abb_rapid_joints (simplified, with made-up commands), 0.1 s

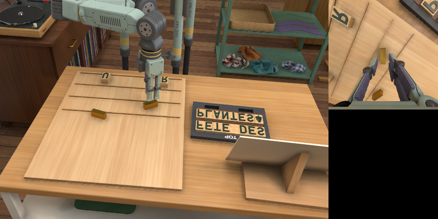R joints 30 104 -81 110 -73 94 -54, 630 202 77, 0 0 -100, 70 71 -1, 29. Torso joints 618. Base. Camera 1446 511 728, -73 -23 -64, -33 94 3
MoveAbsJ [30.5,104.2,-80.6,110.1,-73.2,93.9,-54.1], v10, fine, tool0;
g_MoveTo 28.5;
Set_torso [617.7];
Set_base [0.0,0.0,0.0];

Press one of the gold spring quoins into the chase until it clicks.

MoveAbsJ [30.5,104.0,-80.9,110.3,-73.5,93.7,-53.9], v30, fine, tool0;
